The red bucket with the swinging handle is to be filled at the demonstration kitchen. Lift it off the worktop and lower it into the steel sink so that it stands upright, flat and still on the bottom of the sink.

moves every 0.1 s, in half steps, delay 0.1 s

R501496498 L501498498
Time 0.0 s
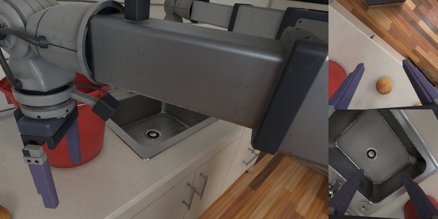C531 R511570450500600500496500400080e528507431 L465570311500600500496500400080e488507300

R501492498 L501492498
R500480497e500482500 L500480497e500482500
R500462497e500466500 L500462497e500466500
R500446497e500454500 L500446497e500454500
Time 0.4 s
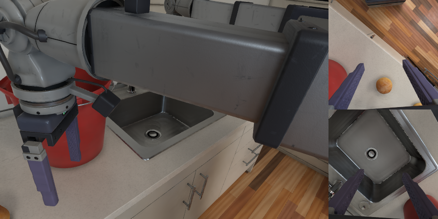C531 R511567450500600500496500400080e528504431 L465567311500600500496500400080e488504300

R501436498e500450500 L502436497e501450498
R501436498e501452498 L502436497e501452498
R501436498e501452498 L501438498e500452500
R502440497e501454498 L500442497e500454500
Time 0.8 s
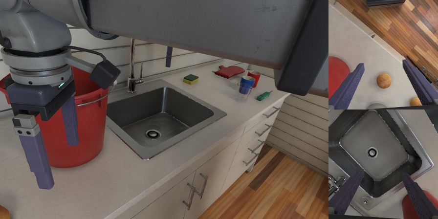C531 R511557450500600500496500400080e528494431 L465557311500600500496500400080e488494300

R501452496e501454498 L501452498e500454500
R500470497e500472500 L501470498e500472500
hold
R501500498
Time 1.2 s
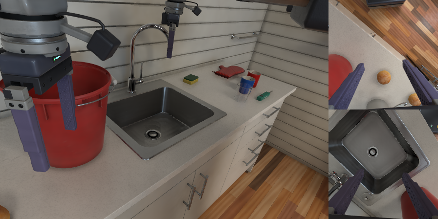C531 R511551450500600500496500400080e528488431 L465551311500600500496500400080e488488300

hold
hold
hold
R517496493 L491498513502498501480
R534496487 L477498533503498500500
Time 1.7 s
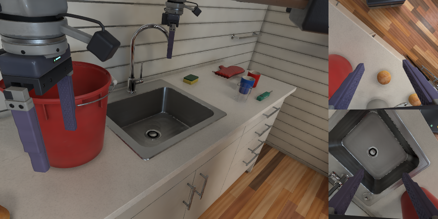C531 R512551450500600500496500400080e529488430 L465551312500600500496500400080e488488301

R555496480 L462498557506496499500
R568498477 L455498571506494499500
R583498473 L448498584507494500500
R587498471 L444498590507492500500
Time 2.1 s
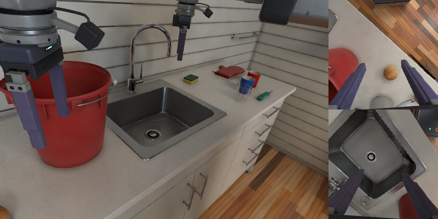C531 R525551446500600500496500400080e541488426 L456551326500600504500504400065e478488312

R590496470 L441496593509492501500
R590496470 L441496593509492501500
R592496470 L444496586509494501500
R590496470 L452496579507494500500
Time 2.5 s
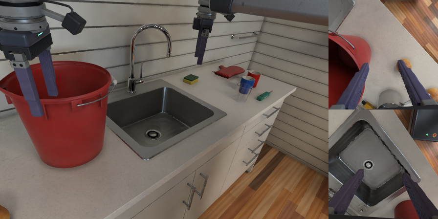C531 R543551440500600500496500400080e557488419 L444551345500600509505509401060e466488327

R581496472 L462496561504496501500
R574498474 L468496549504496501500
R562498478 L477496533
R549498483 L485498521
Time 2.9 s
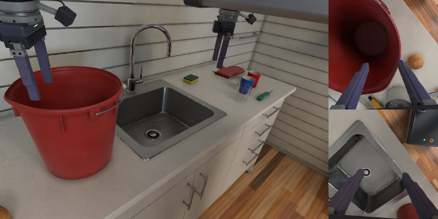C531 R558551435500600500496500400080e571488413 L437550356499599511508511401060e459488335

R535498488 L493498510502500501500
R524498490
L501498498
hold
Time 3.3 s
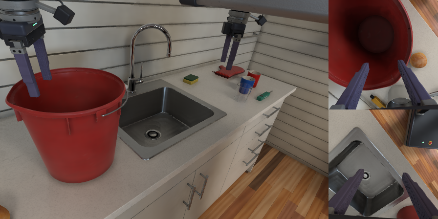C531 R564551434500600500496500400080e575488411 L436550357499599512508512401060e458488337

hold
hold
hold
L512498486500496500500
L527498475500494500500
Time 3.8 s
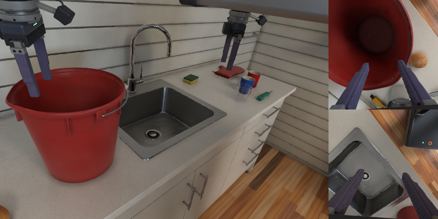C531 R564551434500600500496500400080e575488411 L436550357499599512508512401060e459488336

L544498462500490500500
L553498456500488500500
L554498455500488500500
L550498460500490500500
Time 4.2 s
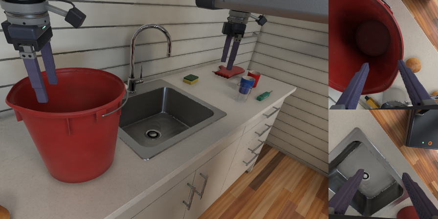C531 R564551434500600500496500400080e575488411 L445550350498599512515512402060e469488329

L539498469500492500500
L526498477
L512498486501498498500
hold
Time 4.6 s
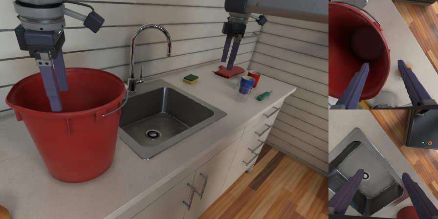C531 R564551434500600500496500400080e575488411 L452550345497599512520512403060e476488324

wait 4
L501498496
hold
hold
hold
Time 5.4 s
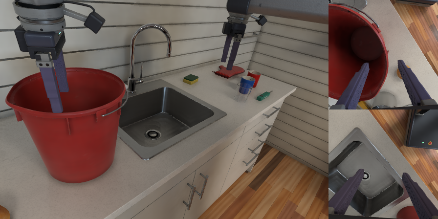C531 R564551434500600500496500400080e575488411 L453550344498599512520512403060e475488324

R501502498 L501502498
R501514498e501516498 L501514498e503516500
R500530497e501532498 L501532498e503532500
R500546497e501544498 L500546497e502544501
R500558497e501548498 L500558497e500548503
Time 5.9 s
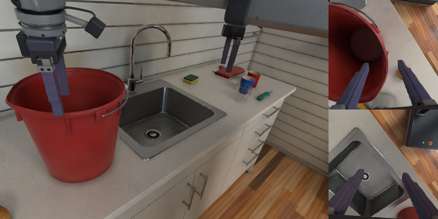C531 R564555434500600500496500400080e575494411 L453554344498599512520512403060e475494324

R501558498e501548498 L500560497e500548503
R501558498e501548498 L501558498e502548501
R500558497e501548498 L502558497502500501500e503548500
R500554497e501548498 L501554496e503548500
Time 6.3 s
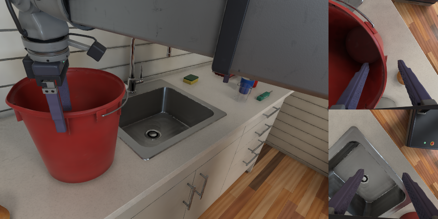C531 R564565434500600500496500400080e575504411 L453565344498599511520512403060e475504324

R500544497e501548498 L500544497e502548497
R501526498e501528498 L500526497e500528497
hold
hold
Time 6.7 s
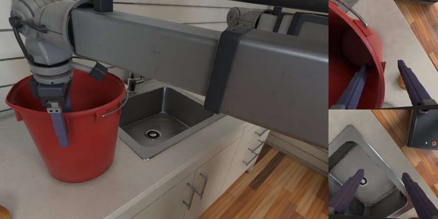C531 R564573434500600500496500400080e575510411 L453572344498599512520512403060e476510324

hold
hold
L498498499500500500460
L500498497500500500460
L501498498500500500460
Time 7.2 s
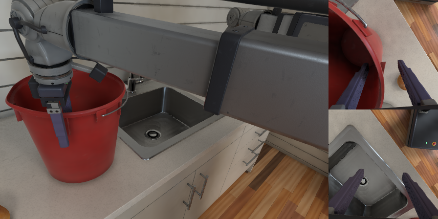C531 R564573434500600500496500400080e575510411 L452572344498599512520512403060e476510324

L501498498500500500460
L501498498500500500460
L500498497500500500461
hold
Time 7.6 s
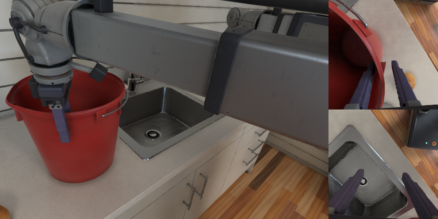C531 R564573434500600500496500400080e575510411 L453572344498599512520512403025e476510324

hold
hold
hold
hold
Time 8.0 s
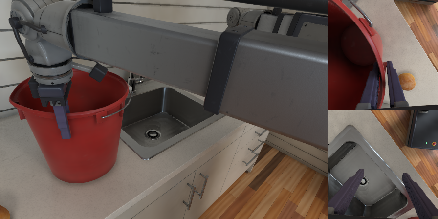C531 R564573434500600500496500400080e575510411 L453572344498599512520512403014e475510324

hold
R500494497 L500494497
R500482497e501486498 L500484497e504486498
R500466497e501468498 L501466498e502468497
R501450496e501458498 L503450500e502458494
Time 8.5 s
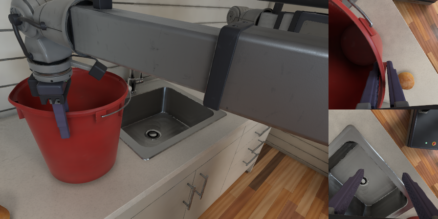C531 R564570434500600500496500400080e575507411 L452570344498599510520510403014e475507325

R502444497e501452498 L503440500507500500500e503452490
R502448497e501452498 L501446498e501452491
R501460498e500464500 L500458497e500464493
L500478497504500501500
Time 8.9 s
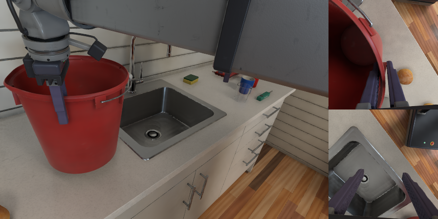C531 R564560434500600500496500400080e575497411 L453560344498599511520511403014e476497324

hold
L501498498
hold
hold
L511494515506502499500
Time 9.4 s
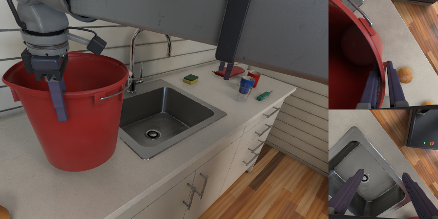C531 R564560434500600500496500400080e575497411 L453560344497599511520512403014e476497324

L523494536506504499500
L539496559504506501500
L547496575504508501500
L555494585504510501500
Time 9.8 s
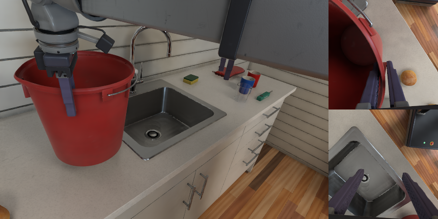C531 R564560434500600500496500400080e575497411 L458560353498599512517512402014e481497333

L557494592506512499500
L561496594506512499500
L561496597506512499500
L560496596504512501500
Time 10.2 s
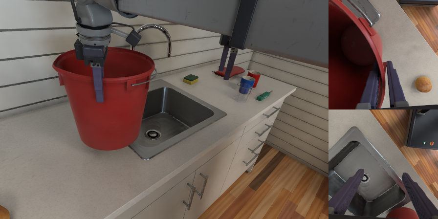C531 R564560434500600500496500400080e575497411 L469560372499599512510512401014e490497350

L560494596504512501500
L560494596506512499500
L560494596506510499500
L558494595506510499500
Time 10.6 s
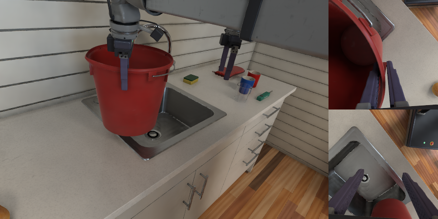C531 R564560434500600500496500400080e575497411 L482560392500599512501512401014e500497367

L560494596504512501500
L560494596506512499500
L558494595506510499500
L553494589506510499500
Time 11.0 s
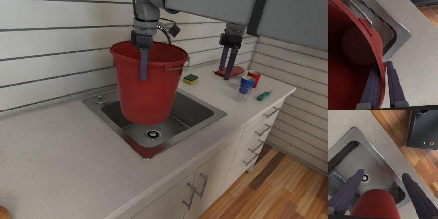C531 R564560434500600500496500400080e575497411 L493560411500599513494513401014e509497385

L548494578503510500500
L541494566504508498500
L532494552504506498500
L522494535506504499500
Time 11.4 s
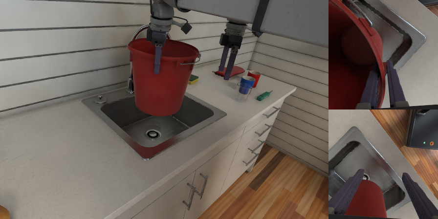C531 R564560434500600500496500400080e575497411 L503560427501599512488512402014e515497399

L515494523
L507494510
hold
hold
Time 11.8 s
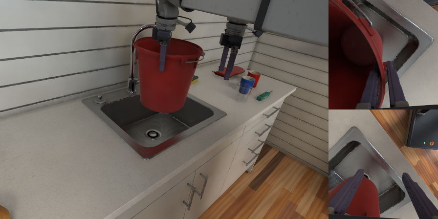C531 R564560434500600500496500400080e575497411 L505560431501599513486513402014e517497402

hold
R500500497 L500496497
R500506497e500510500 L500504497e498510503
R500518497e500522500 L500516497504500498500e498522503
R500530497e500534500 L501528498e498534503
